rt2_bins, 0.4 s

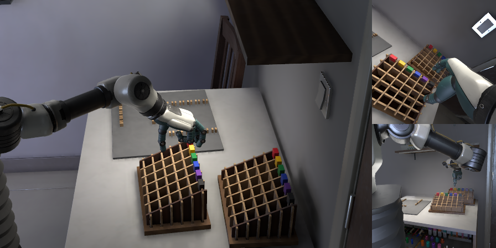R 460 -586 230, 8 3 -100, 90 -43 6, 78, tips 15 0 125, 24 93 126, 6 93 125, -10 40 66, -21 39 60. Base. Camera -292 -1584 1067, 52 67 -53, 79 -62 -1

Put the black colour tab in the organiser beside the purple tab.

1 128 128 128 128 128 128 49 128 128 128 128 128 128 128 128 128 128 128 128 128 128 128 128 128 128
